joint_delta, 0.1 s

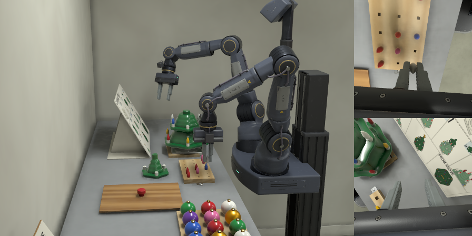R joints -34 20 -60 82 23 78 -88, 485 -290 1064, 20 35 -91, 87 -50 0, 42. L joints 6 4 6 119 -24 59 -76, 347 256 935, 0 0 -100, -100 0 0, 11. Torso joints 452. Base. Camera 605 1850 1524, -8 -96 -26, -100 9 0

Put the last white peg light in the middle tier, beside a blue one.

R501501500499501500500500 L444512543463513558578496 B500500500
